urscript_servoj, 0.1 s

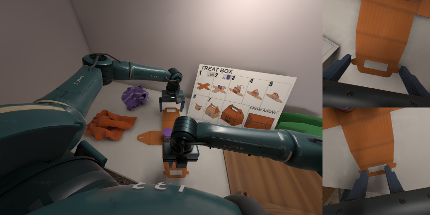R joints 82 -3 -100 102 -101 83 -107, 289 99 54, 1 1 -100, 56 -83 0, 37. L joints 90 42 -107 78 -87 73 -110, 540 268 53, 1 1 -100, -55 83 0, 105. Torso joints 336. Base. Camera 99 46 511, 62 41 -67, 55 -84 0
servoj([1.4250, -0.0545, -1.7406, 1.7879, -1.7587, 1.4418, -1.8660]) # right
rq_move(170) # right
servoj([1.5686, 0.7272, -1.8618, 1.3689, -1.5242, 1.2798, -1.9180]) # left
rq_move(13) # left
set_torso([0.336])
set_base([0.000, 0.000, 0.0000])

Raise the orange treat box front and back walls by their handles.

rq_move(88) # right
rq_move(23) # left
